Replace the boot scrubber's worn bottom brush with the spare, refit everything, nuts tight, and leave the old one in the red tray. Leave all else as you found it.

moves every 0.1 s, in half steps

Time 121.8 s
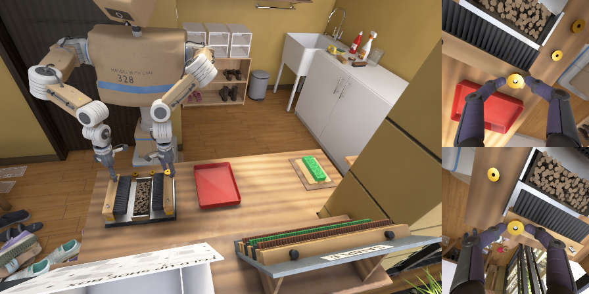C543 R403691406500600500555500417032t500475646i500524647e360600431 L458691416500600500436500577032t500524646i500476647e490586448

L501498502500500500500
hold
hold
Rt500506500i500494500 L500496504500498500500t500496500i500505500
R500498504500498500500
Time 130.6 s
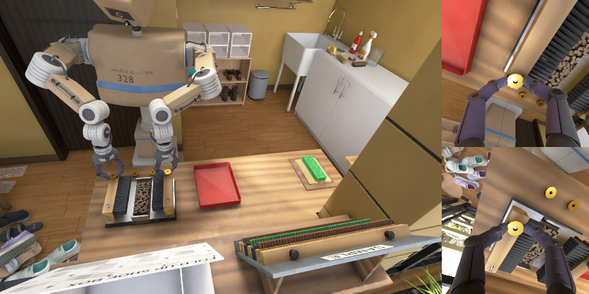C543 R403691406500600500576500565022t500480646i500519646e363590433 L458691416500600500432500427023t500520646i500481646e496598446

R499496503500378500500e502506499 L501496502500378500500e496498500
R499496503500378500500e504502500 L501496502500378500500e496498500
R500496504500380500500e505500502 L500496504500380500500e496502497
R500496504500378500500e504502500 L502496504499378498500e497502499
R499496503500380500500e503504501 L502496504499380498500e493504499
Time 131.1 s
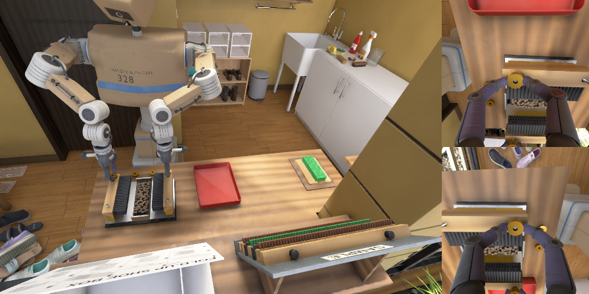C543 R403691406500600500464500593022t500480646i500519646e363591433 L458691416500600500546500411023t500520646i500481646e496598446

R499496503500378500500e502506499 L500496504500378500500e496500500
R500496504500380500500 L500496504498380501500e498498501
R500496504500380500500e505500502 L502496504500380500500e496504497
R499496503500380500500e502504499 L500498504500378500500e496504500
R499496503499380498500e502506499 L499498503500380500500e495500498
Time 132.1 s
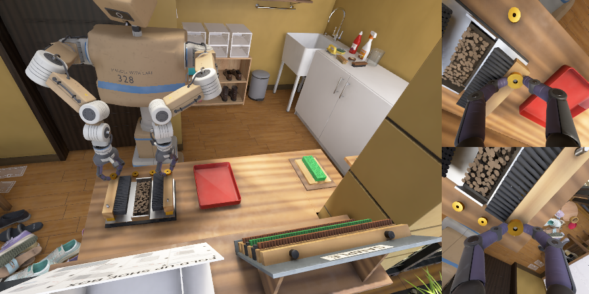C543 R403690406500600500447500415022t500480646i500519646e366587434 L458690416500600500543500590023t500520646i500481646e496599447

R499494503499406498500 L502494504497406499500e499498498
R499490503499452498500e503496501 L500492504500452500500
R499492503500488500500 L499492503500488500500
R499494503
hold
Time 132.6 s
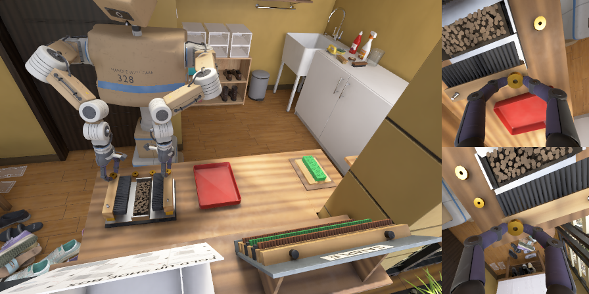C543 R403690407500600500477500403022t500480646i500519646e366586434 L458690416500600500512500599023t500520645i500481646e496598447

hold
hold
R497478504500504500500 L500476504500504500500
R496462506500510500500 L499460507500510500500
R490468512500526500500 L498466514500526500500
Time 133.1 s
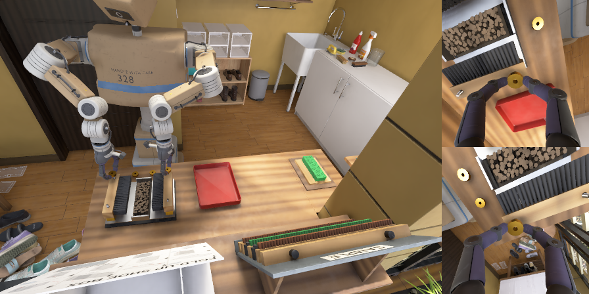C543 R403686407500600500474500404022t500480646i500519646e365583435 L458686416500600500515500599023t500520645i500481646e497595447

R483486520500546500500 L500484522500546500500
R478498527500570500500 L499498530502570499500
R473504531500586500500 L498504537502588499500e504482503
R471506532500590500500 L497506539500592500500
R470506535500594500500 L498506541500596500500
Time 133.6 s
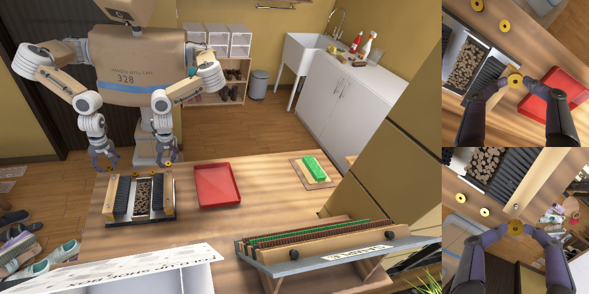C543 R397685413500600500421500439022t500480646i500519646e355584433 L457685424500600500572500569023t500520645i500481646e499591448

R470506535500594500500 L498506541502596499500
R472508534500592500500 L499506538502594499500
R472506534501594502500 L499506538500594500500e496488502
R470506535503594501500 L497506539501596502500e495482503
R470510535500592500500 L498510541503596501500
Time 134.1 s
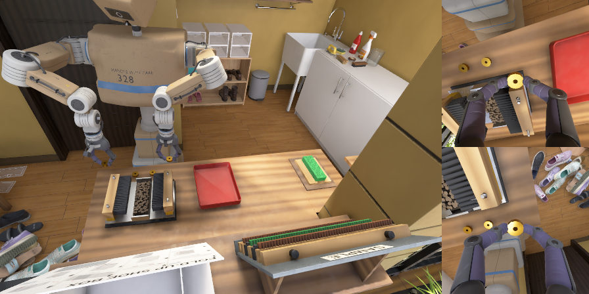C543 R389688421500600500402500520022t500480646i500519646e344590431 L457688434500600500599500488023t500520645i500481646e499587448

R473518531500588500500 L499516538502590499500
R479538526500570500500 L500534531500574500500
R485562519501552502500 L500556522500556500500
R492580511501528502500 L500578513500530500500
R498588505500512500500e515560499 L501590506500512500500e492584493
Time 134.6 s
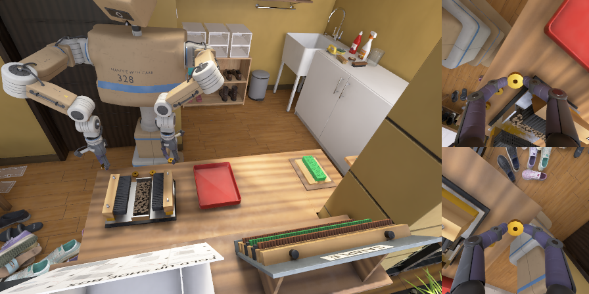C543 R384701427500600501428499569022t500480646i500519646e340602431 L456700441500600500576500434023t500520645i500481646e496594447

R500574504e514548502 L502578504500504500500e498578496
R499552503 L502558504e501562502
R499534503 L500538504e506546504
R501522502 L499522503e506532504
L501510502e501516502
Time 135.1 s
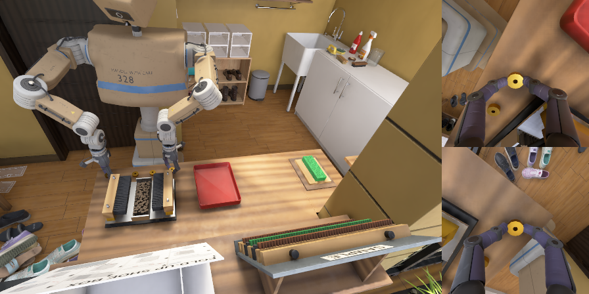C543 R384716427500600501429499570022t500480646i500519646e342612431 L456716441500600501574500433023t500520645i500481646e496610447

R501500502
L499498503498500501500
L499496503
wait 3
R501496502
R503496501
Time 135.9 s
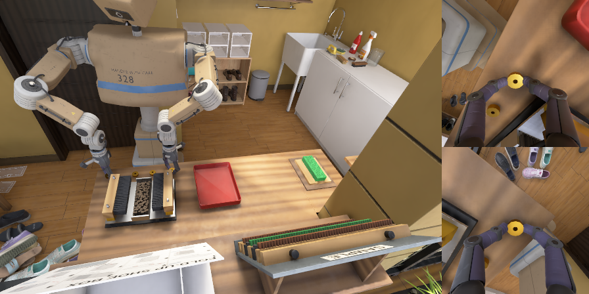C543 R384716427500600500429500570022t500480646i500519646e342612431 L456716441500600500574500433023t500520645i500481646e497610447

hold
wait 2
Rt500507498i500490497 Lt500493498i500509497
Rt500499500i500499500 Lt500501500i500501500
Rt500498500i500502500 L501498502t500502500i500498500
Rt500496500i500504500 Lt500504500i500496500
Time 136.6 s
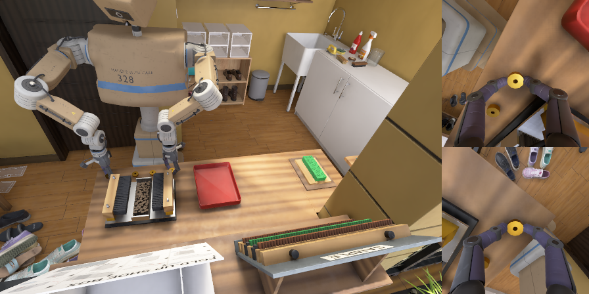C543 R384716427500600500429500570026t500478646i500521647e343612431 L456716441500600500574500433026t500522646i500479646e497610447

Rt500495500i500505500
hold
Rt500498500 Lt500502500i500498500
Li500498500
R499494503 L501492502
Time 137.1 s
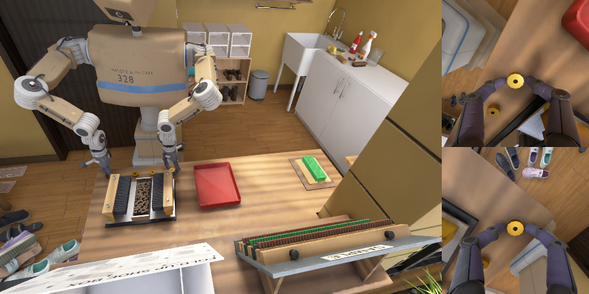C543 R384716427500600500429500570035t500473646i500526647e343612431 L456716441500600500574500433034t500526646i500475646e497610447

R499484503 L499484503t500501500
R501474502 L499476503
R501466502 L501468502
R499470503 L501470502
hold
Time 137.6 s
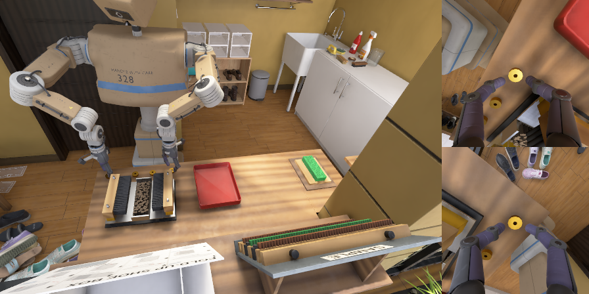C543 R384710427500600500429500570035t500473646i500526647e341608431 L456710441500600500574500433036t500527646i500474646e498606447

R501494502 L501494502
hold
hold
R487484502500502500500 L501470502t500512500i500487500
R472466503500504500500 L499440498500496500500t500524500i500475500
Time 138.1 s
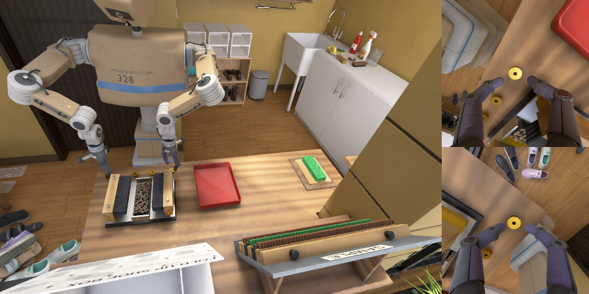C543 R382708427500600500429500571035t500473646i500526647e340607431 L457706441500600500575500433049t500533646i500468647e498604447

R455448500498506501500 L498418483498488501500t500527500i500473500
R442434500500508500500 L498408465496476502500
R435428499500510500500 L498424438495460503500e504450504
R433426500500510500500 L496448415493446504500t500502500
R432424498501510502500 L496470402491440504500
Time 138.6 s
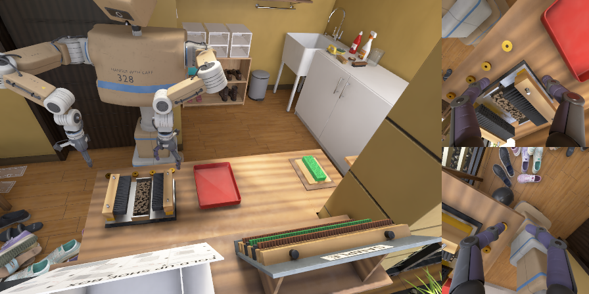C543 R366690426500600499435501576035t500473646i500526647e323595435 L456688425498600495592500462094t500556646i500445646e500592448

R432422498501510502500 L497484394488434504500i500499500
R437428500503510501500e441454538 L497492394487434502500
R445438501502508499500e450462538 L497492403487440502500
R461454502501506502500 L497492426489452501500
R479470502501504502500 L498494452493468499500
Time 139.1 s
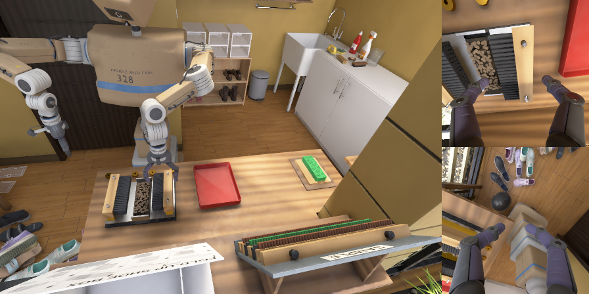C543 R352675425500600500441500581035t500473646i500526647e308584445 L454686400502599487599500513095t500556646i500445646e489595446

R492484502 L502498477496484500500
hold
hold
hold
R501496502
hold
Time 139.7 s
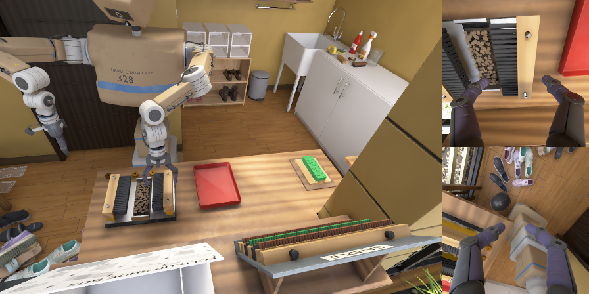C543 R351674425500600500441500581035t500473646i500526647e307583446 L455686398502599486598500517095t500556646i500445646e486596446

L502498504
hold
R502498504 L504498504
hold
L502498504
hold
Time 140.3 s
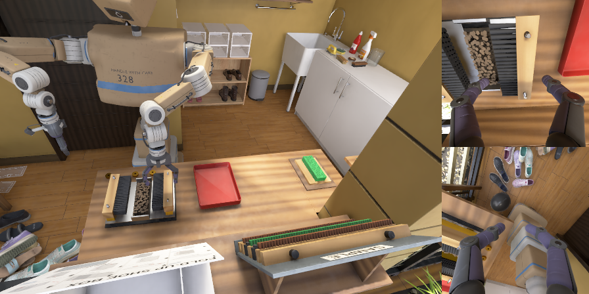C543 R351674425500600500441500581035t500473646i500526647e307583446 L455686398502599486598500517095t500556646i500445646e486596446

L502508504
L502524504
L502536504498502501500
L502540504
L503534505
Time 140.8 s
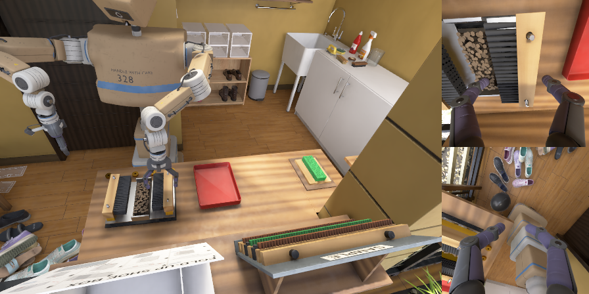C543 R351674425500600500441500581035t500473646i500526647e307583446 L455694398502599485599500516095t500556646i500445646e485602446

L502526504e485516501
L502516504
L502506504
hold
hold
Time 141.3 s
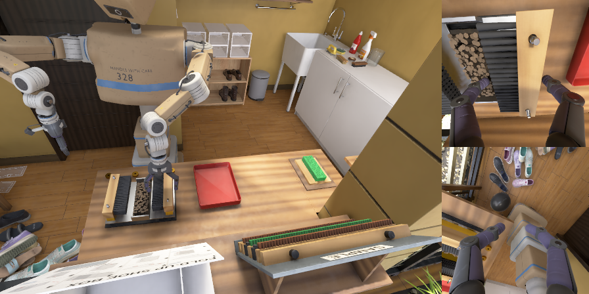C543 R351674425500600500441500581035t500473646i500526647e307582445 L455698398502599485599501516095t500556646i500445646e484603446

hold
hold
Lt500495500i500505500
hold
Li500505500
Lt500498500i500505500
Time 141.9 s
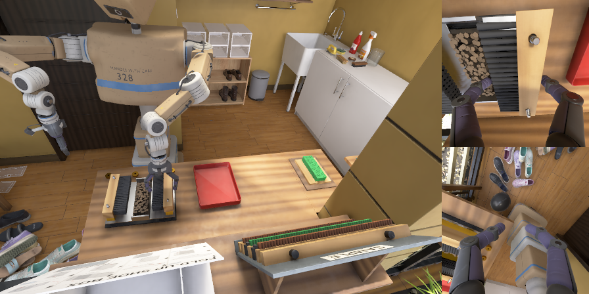C543 R351674425500600500441500581035t500473646i500526647e307582445 L455698398502599485599501516085t500551646i500450646e485603446

Li500505500
Lt500498500i500505500
Lt500497500i500505500
Lt500496500i500501500
Lt500501500i500501500
Lt500490500i500517499
Lt500479498i500534494
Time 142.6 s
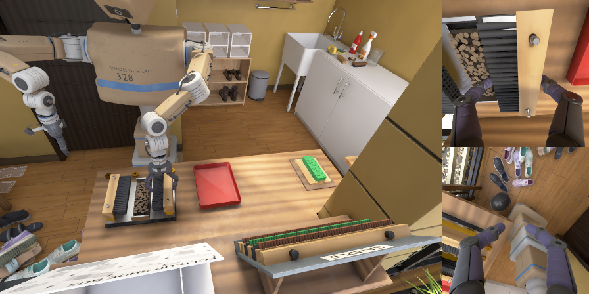C543 R351674425500600500441500581035t500473646i500526647e307582445 L455698398502599485599501516077t500549646i500455646e485603446

Lt500470495i500543488
L502496504i500542489
L502486504t500468494i500544487
L502474504i500544488
L502460504
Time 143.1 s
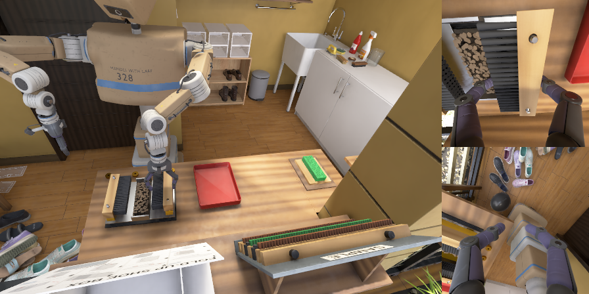C543 R351674425500600500441500581035t500473646i500526647e307582445 L455695398502599485599501516074t500547646i500456646e485602446

L502448504
L502440504
L503438505
L503442505
L503454501
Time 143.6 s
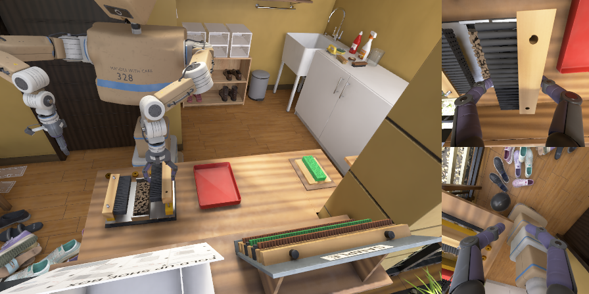C543 R351674425500600500441500581035t500473646i500526647e307582445 L455681398502599485599501516074t500547646i500456646e488593446

L504476503
L502488504
hold
hold
L513488507
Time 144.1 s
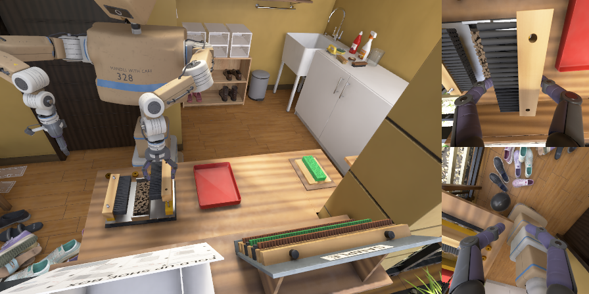C543 R351674425500600500441500581035t500473646i500526647e307582445 L455679398502599485599501516074t500547646i500456646e488591446

L529482513
L556492523501500497500
L581508533
L596516540e593502516
L604518542e595500524
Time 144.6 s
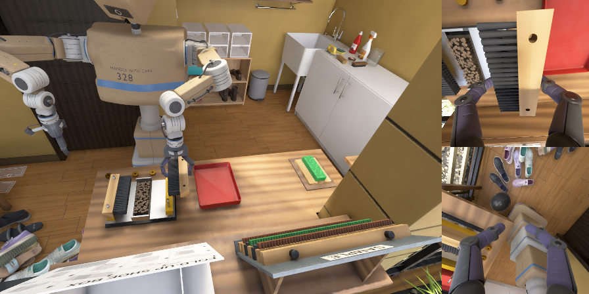C543 R351674425500600500441500581035t500473646i500526647e307582445 L473680405503599485599500516074t500547646i500456646e505590449

L601518541
L598518540502500499500
L601518541
L598518540
L601518541
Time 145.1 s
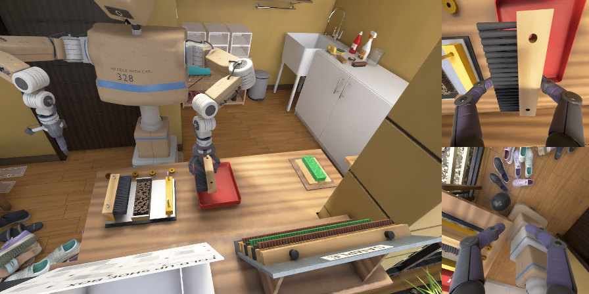C543 R351674425500600500441500581035t500473646i500526647e307582446 L500686416503599486599499516074t500547646i500456646e528592459

L600518540502500499500e565506550
L597518539501500497500e556502550
L597516539501498497500
L599518542
L598516540501500497500
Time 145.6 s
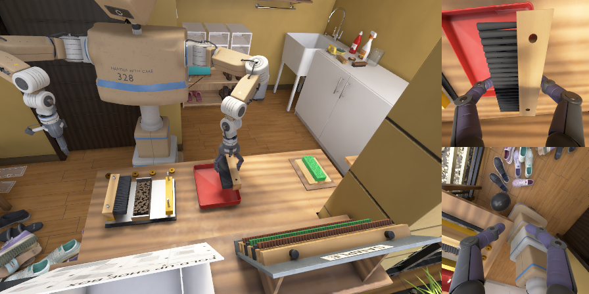C543 R351674425500600500441500581035t500473646i500526647e307582445 L527692426504599486599498517074t500547646i500456646e545594475

L598518540
L597518539
L597518539
L598516540
Re503500496 L598516540501500497500e520524544
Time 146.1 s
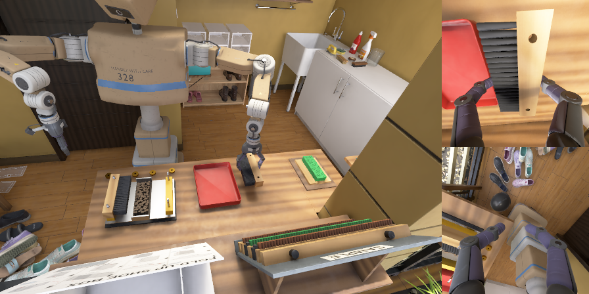C543 R351674425500600500441500581035t500473646i500526647e307582445 L553698436505599487599497516074t500547646i500456646e554598490

L598516540
L598518540
L595518538
L582518535
L565520528501498497500
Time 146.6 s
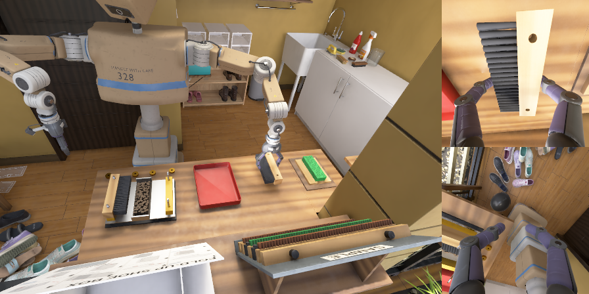C543 R351674425500600500441500581035t500473646i500526647e307582445 L578704446505599487599497516074t500547646i500456646e557603498

L537528515
L513534507
L499530503
L496520502
L496508502
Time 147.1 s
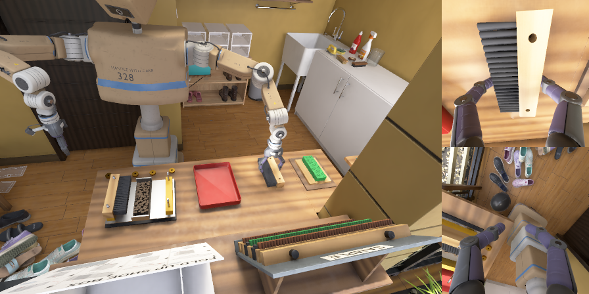C543 R351674425500600500441500581035t500473646i500526647e307582445 L582712447506599488598496517074t500547646i500456646e555608494

hold
hold
R507500496498496501500t500494500i500506500 L499498503500502500500t500477497i500534493
R516502492498490501500t500483500i500518500 Lt500492500i500512499
R526502485497484504500t500472500i500528500 Lt500501500i500499500
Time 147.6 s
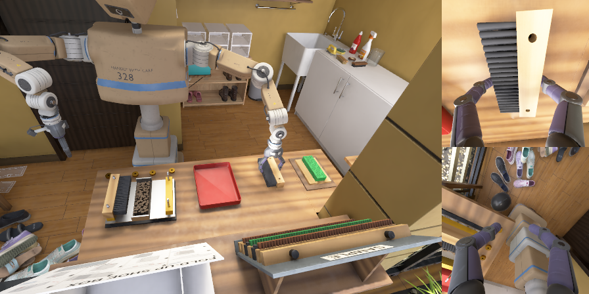C543 R354674424499600499437500578058t500462646i500536647e309582444 L582712447506599488599496516076t500548646i500455646e555608494

R535504480496480504500 L498492501t500503500i500497500
R546508475496476504500i500514499 L496474502t500505500i500496500
R553510471494472505500 L492454502500502500500t500507500i500492500
R556510470494470505500 L470450499501512502500t500504500i500494500
R558510469493468504500 L445456498503522501500t500501500
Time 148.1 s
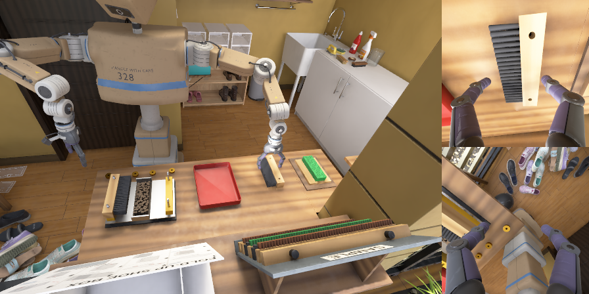C543 R368677416495600494420499560094t500444646i500555647e324583436 L578704447505599488599496510091t500555646i500447646e557604498

R557510467491468504500 L420460497503532501500t500499500i500499500
R556510468491468504500 L404458496505540502500
R558510469490468503500e539506489 L395456496505544502500e498476492
R557510467490468503500e563504491 L395458496505546502500
R556510468490468503500e566502494 L398458497507544501500
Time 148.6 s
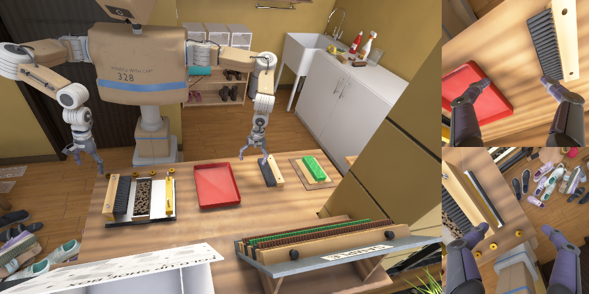C543 R383681407494599485406499534094t500444646i500555647e341585432 L553694445501600490596497473090t500554646i500447646e557598500

R556508470490468503500 L399458494507544501500
R556510470492468502500 L394458494507544501500
R557510467491468500500 L393458495507544501500
R556508468491468500500 L397458495506544499500
R556508468488468499500 L397458495506544499500
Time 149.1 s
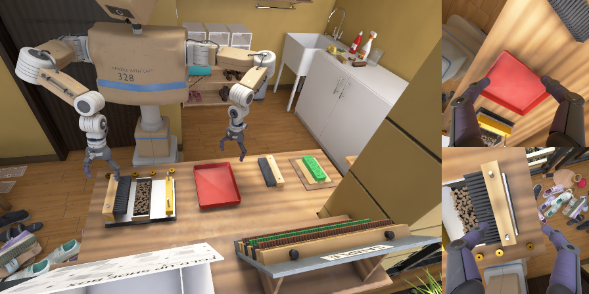C543 R399684397498597477400499505094t500444646i500555647e357587432 L526684443499600496578498437090t500554646i500447646e553593489

R551508472490472498500 L397458495504542500500
R546508475493474499500 L399460494504542500500e454468434
R535504480493480499500 L410464498506538499500e448462436
R524502486495486498500 L425470497504530498500e449460447
R516502492495490498500 L448478499502522499500e462472465
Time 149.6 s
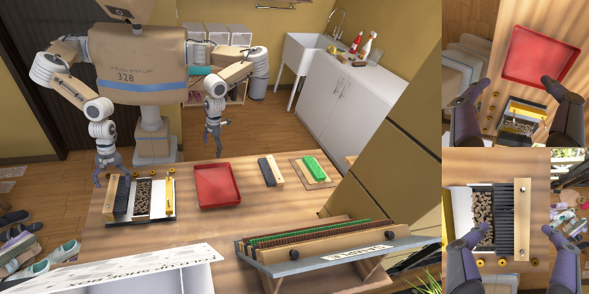C543 R410686391504596472401500486094t500444646i500555647e366590433 L503675442501600499552499415090t500554646i500447646e541584473

R510500497497492499500 L471486501503512501500
R504498500
L496496502
hold
hold
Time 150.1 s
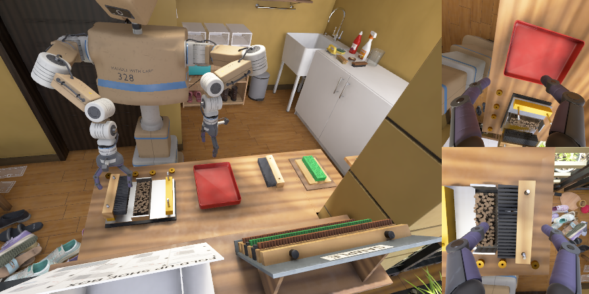C543 R411686390505596471401500483094t500444646i500555647e367591433 L501674442500600501549501413090t500554646i500447646e539582471

hold
hold
L496496502
R495498503 L494496501
hold
hold
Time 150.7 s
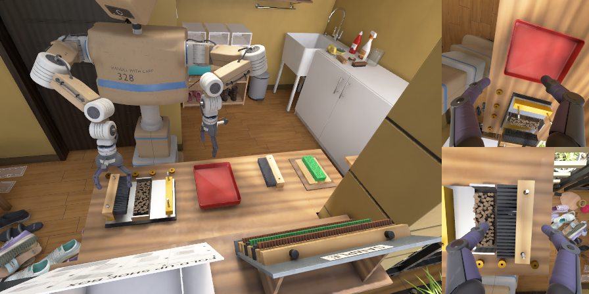C543 R411686390505596471401500483094t500444646i500555647e366591433 L500674442500600501549501413090t500554646i500447646e539582471

hold
R501514502499500498500
R501530502
R501538502
R499536503
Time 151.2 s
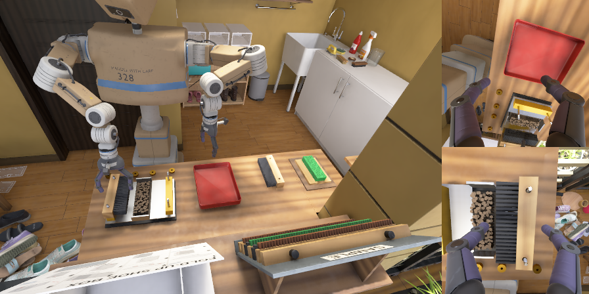C543 R411692390505596471401500483094t500444646i500555647e367595433 L500674442500600501549501413090t500554646i500447646e539582471

R497532504
R497522504
R497510504
hold
hold
hold
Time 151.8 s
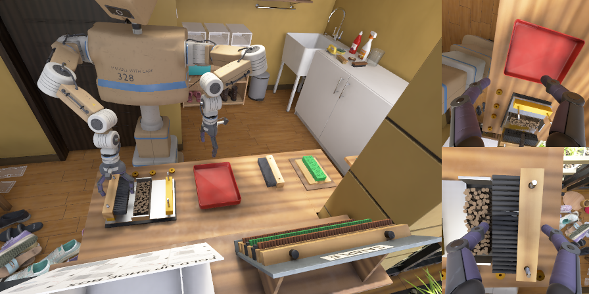C543 R411697390505596471401500483094t500444646i500555647e368599433 L500674442500600501549501413090t500554646i500447646e539582471

Rt500508500i500495500
hold
Ri500495500
Rt500501500i500495500
Ri500495500
Rt500501500i500495500
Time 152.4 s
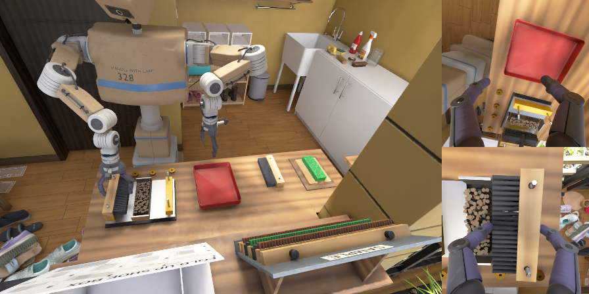C543 R411697390505596471401500483080t500451646i500548647e368599433 L500674442500600501549501413090t500554646i500447646e539582471

Rt500502500i500499500
R499498503t500503500
Rt500503500i500493500
Rt500514499i500475497
Rt500524497i500460492
Rt500528495i500456489
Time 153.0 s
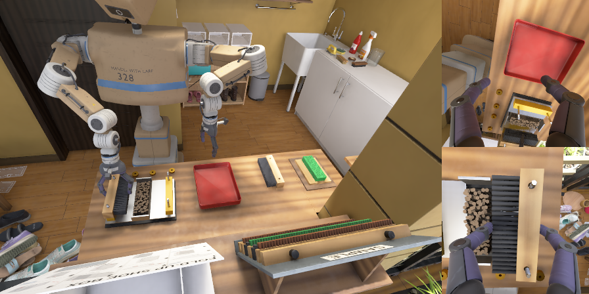C543 R411697390505596471401500483075t500454646i500545646e368599433 L500674442500600501549501413090t500554646i500447646e539582471

R497492504t500530494i500455488
R499482503
R498468501
R497452504
R497442504
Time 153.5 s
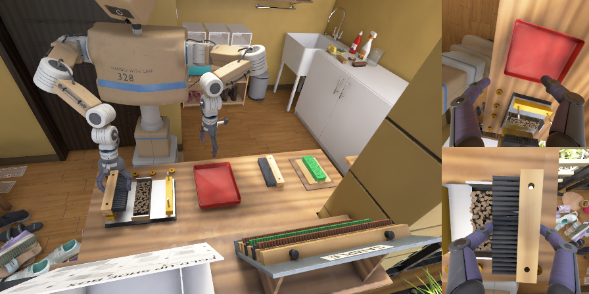C543 R411690390505595471401501483074t500455646i500546646e367595433 L500674442500600501549501413090t500554646i500447646e539582471

R496442502
R496442502
R497446499
R496464502
R496484502
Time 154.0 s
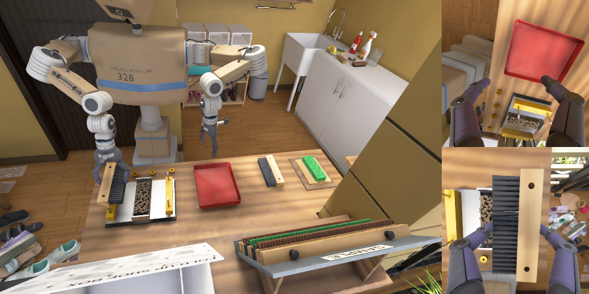C543 R411679390505596471401500483074t500455646i500546646e365586434 L500674442500600501549501413090t500554646i500447646e539582471

hold
R497496504
hold
B500503500
B500510501
